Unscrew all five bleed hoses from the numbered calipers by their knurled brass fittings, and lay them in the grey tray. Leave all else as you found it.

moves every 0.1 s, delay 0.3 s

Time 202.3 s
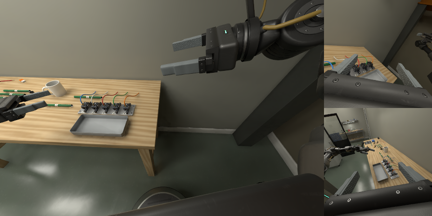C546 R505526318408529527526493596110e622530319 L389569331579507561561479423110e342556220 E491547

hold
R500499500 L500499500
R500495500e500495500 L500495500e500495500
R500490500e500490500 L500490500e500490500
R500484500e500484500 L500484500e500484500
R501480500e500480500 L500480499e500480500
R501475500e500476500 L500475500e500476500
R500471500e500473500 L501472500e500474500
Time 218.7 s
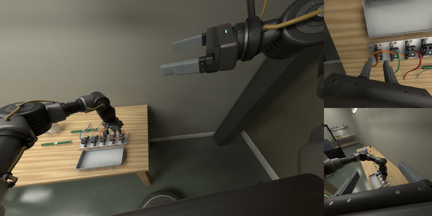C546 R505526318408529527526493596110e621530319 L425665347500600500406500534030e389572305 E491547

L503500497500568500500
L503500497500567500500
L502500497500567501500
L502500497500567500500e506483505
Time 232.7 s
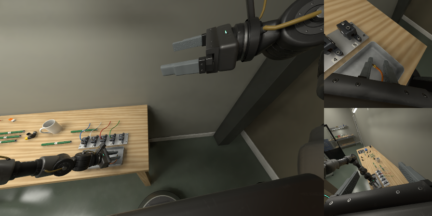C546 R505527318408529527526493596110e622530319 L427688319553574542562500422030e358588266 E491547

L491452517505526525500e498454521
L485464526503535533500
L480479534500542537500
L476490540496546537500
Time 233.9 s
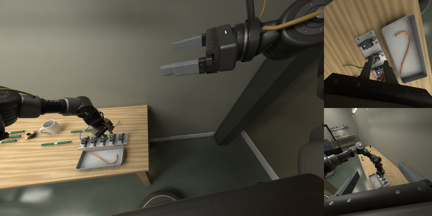C546 R505527318408529527526493596110e621530318 L411666342503600502444504417030e383554304 E491547

L493521506501500500500
L496513504
L499506502
hold
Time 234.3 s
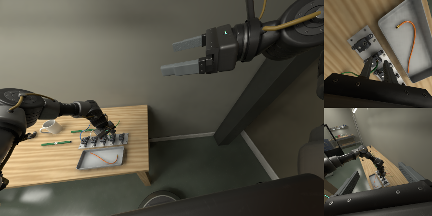C546 R505527318408529527526493596110e622531319 L410677344500600499436500423030e390562307 E491547

hold
hold
L498500500
L498500499
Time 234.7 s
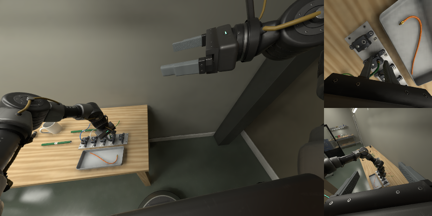C546 R505527318408529527526493596110e621531319 L408681346500600500436500423030e390565307 E491547

L498500499
hold
L500500500
hold
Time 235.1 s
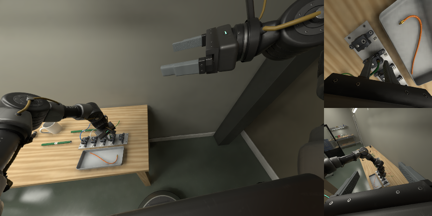C546 R505527318408529527526493596110e622531319 L408681346500600500436500423030e390565307 E491547

hold
L500500500500500500470
hold
hold
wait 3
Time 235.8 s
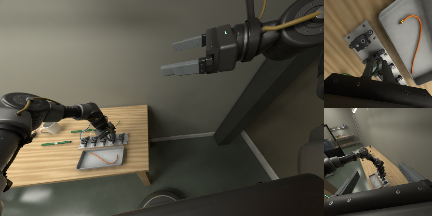C546 R505527318408529527526493596110e622531319 L408681346500600500436500423016e390565307 E491547

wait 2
L500500500500488500500
L500500500500474500500
L500500500500456500500
L500500500500443500500
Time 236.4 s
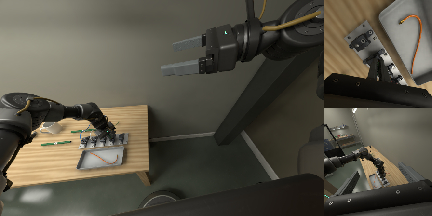C546 R505527318408529527526493596110e622531319 L408681346500600500436500423007e390565307 E491547

L501500500500436500500
L501500500500434500500
L501500500500434500500
L500500500500434500500
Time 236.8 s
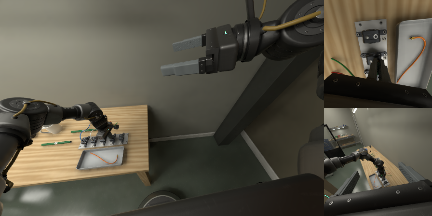C546 R505527318408529527526493596110e622531319 L408681346500600500491500400007e388568305 E491547

L500500500500434500500
L500500500500434500500
L500500500500434500500
L500500501500434500500e497511494
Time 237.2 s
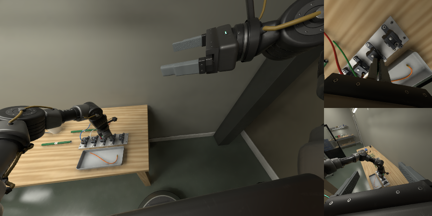C546 R505527318408529527526493596110e622531319 L408681345500600500570500428007e386574302 E491547

L500500501500434500500
L500500501500433500500
L500500501500433500500
L500500501500434500500
